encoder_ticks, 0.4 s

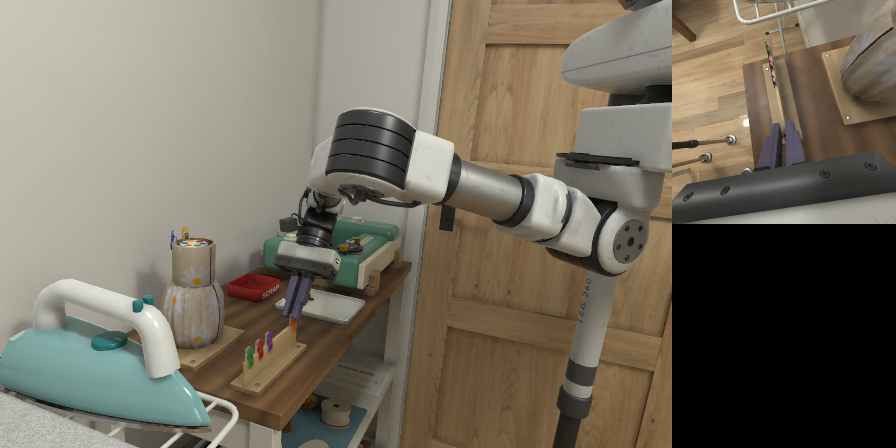R joints -22 106 104 113 94 102 -157, 671 -126 74, 20 52 -83, 93 -37 0, 7. Torso joints 622. Camera 618 629 401, -2 -98 -21, -100 0 7
1798,3254,3237,3335,3113,3207,264,7,622

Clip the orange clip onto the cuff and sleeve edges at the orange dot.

1795,3253,3234,3335,3115,3203,265,4,622
